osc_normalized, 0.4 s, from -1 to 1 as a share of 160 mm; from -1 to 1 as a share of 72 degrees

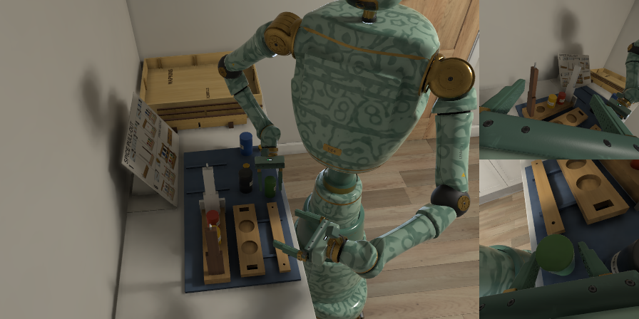R 138 -217 54, 60 40 -69, 56 -83 0, 63. L 454 20 330, 0 -99 -11, -100 0 -1, 110. Base. Camera 1071 305 1250, -58 -41 -70, -55 84 -3

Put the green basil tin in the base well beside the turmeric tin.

[-0.002, -0.003, 0.003, 0.000, 0.000, 0.000, 0.58, 0.000, 0.000, 0.000, 0.000, 0.000, 0.000, -1.00, 0.000, 0.000, 0.000]
